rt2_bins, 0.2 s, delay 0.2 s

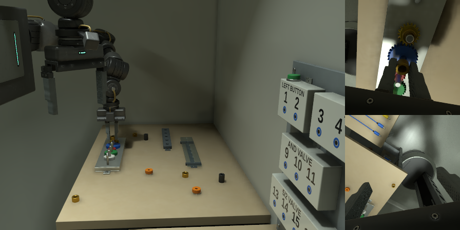R 419 -222 356, 0 0 -100, -59 -80 0, 110. L 334 387 68, 0 0 -100, 99 12 0, 21. Base. Camera 654 -881 517, -5 96 -27, 100 6 0

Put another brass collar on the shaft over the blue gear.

0 128 128 128 128 128 128 0 128 128 123 128 128 128 255 128 128 128
